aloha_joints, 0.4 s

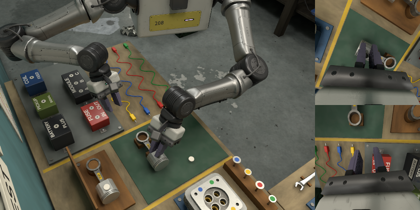R joints 31 75 -32 141 -111 76 29, 385 -297 133, 39 22 -89, 49 -87 0, 29. L joints 69 -4 -72 74 -126 72 19, 568 -189 98, 30 -41 -86, -81 -59 0, 12. Torso joints 265. Base. Camera 1018 -331 852, -63 19 -75, 24 97 4
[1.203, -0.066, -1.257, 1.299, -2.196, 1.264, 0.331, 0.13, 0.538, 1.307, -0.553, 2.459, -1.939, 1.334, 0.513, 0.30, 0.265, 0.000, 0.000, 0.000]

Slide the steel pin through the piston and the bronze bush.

[1.187, -0.063, -1.267, 1.296, -2.207, 1.246, 0.330, 0.00, 0.539, 1.307, -0.553, 2.459, -1.939, 1.334, 0.514, 0.30, 0.265, 0.000, 0.000, 0.000]
